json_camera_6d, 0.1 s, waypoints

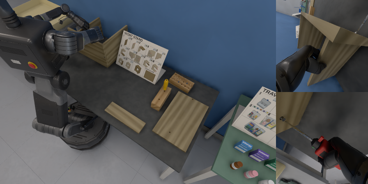R -681 -341 1392, -79 -32 53, 23 64 73, 0, tips 16 33 120, 20 48 119, 5 42 118, -12 49 119, -29 68 109. L -478 -575 1442, 29 14 95, -74 -60 32, 9, tips 16 -35 124, 21 -60 125, 3 -58 125, -13 -55 122, -28 -56 109. Base. Camera 1050, 0 -56 -83
{"right": {"position": [-0.681, -0.341, 1.392], "rotation": [0.572, -0.699, 0.430, 0.235, 0.641, 0.730], "gripper": 0.000, "thumb": [0.016, 0.033, 0.120], "index": [0.020, 0.048, 0.119], "middle": [0.005, 0.042, 0.118], "ring": [-0.012, 0.049, 0.119], "little": [-0.029, 0.068, 0.109]}, "left": {"position": [-0.478, -0.575, 1.442], "rotation": [-0.612, 0.788, 0.071, -0.735, -0.600, 0.316], "gripper": 0.009, "thumb": [0.016, -0.035, 0.124], "index": [0.021, -0.060, 0.125], "middle": [0.003, -0.058, 0.125], "ring": [-0.013, -0.055, 0.122], "little": [-0.028, -0.056, 0.109]}, "base": [0.000, 0.000, 0.000]}

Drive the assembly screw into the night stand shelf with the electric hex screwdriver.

{"right": {"position": [-0.680, -0.343, 1.392], "rotation": [0.572, -0.699, 0.430, 0.238, 0.643, 0.728], "gripper": 0.000, "thumb": [0.018, 0.071, 0.100], "index": [0.020, 0.037, 0.114], "middle": [0.005, 0.041, 0.119], "ring": [-0.012, 0.049, 0.119], "little": [-0.028, 0.066, 0.109]}, "left": {"position": [-0.478, -0.576, 1.443], "rotation": [-0.613, 0.786, 0.079, -0.734, -0.604, 0.310], "gripper": 0.000, "thumb": [0.021, -0.084, 0.091], "index": [0.019, -0.032, 0.111], "middle": [0.005, -0.041, 0.117], "ring": [-0.012, -0.048, 0.119], "little": [-0.028, -0.056, 0.109]}, "base": [0.000, 0.000, 0.000]}
